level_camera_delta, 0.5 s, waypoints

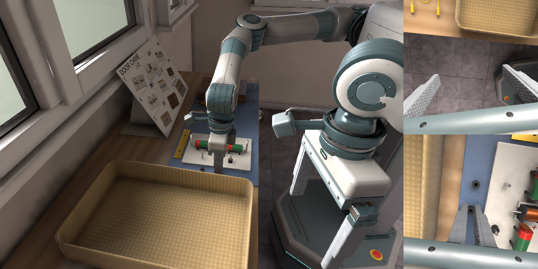R 49 576 577, 0 100 0, 18 0 98, 13. L 185 377 258, 0 100 0, -6 0 100, 128. Base. Camera 1351, 0 60 80, 100 0 0

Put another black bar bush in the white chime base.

R464457546500500500487 L500500500 B500500500
